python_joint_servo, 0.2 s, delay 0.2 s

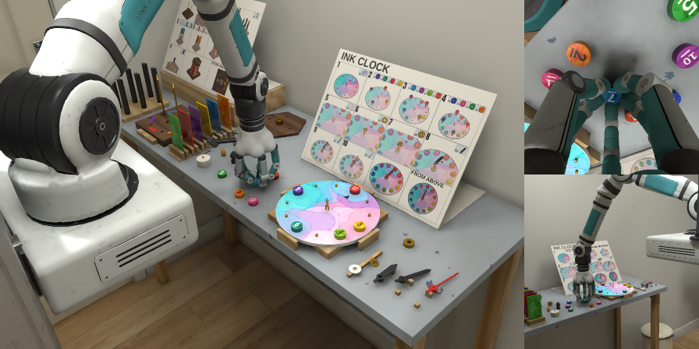R joints -30 57 96 0 27 28, 526 270 21, 0 0 -100, 100 3 0, 18, tips 0 -17 146, 16 -5 146, 10 14 146, -10 14 146, -16 -5 146. Torso joints 812. Base. Camera -62 -584 721, 48 68 -55, 79 -61 -7
arm.servo_j([-0.525, 1.001, 1.670, 0.000, 0.469, 0.490])
arm.gripper.move(0.018)
arm.move_thumb(0.000, -0.017, 0.146)
arm.move_index(0.016, -0.005, 0.146)
arm.move_middle(0.010, 0.014, 0.146)
arm.move_ring(-0.010, 0.014, 0.146)
arm.move_little(-0.016, -0.005, 0.146)
torso.move(0.812)
base.move(0.000, 0.000, 0.000)

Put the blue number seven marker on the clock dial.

arm.servo_j([-0.456, 0.863, 1.839, -0.003, 0.440, 0.221])
arm.gripper.move(0.003)
arm.move_thumb(0.000, 0.007, 0.130)
arm.move_index(-0.016, 0.006, 0.120)
arm.move_middle(-0.010, -0.013, 0.121)
arm.move_ring(0.010, -0.013, 0.120)
arm.move_little(0.017, 0.006, 0.120)
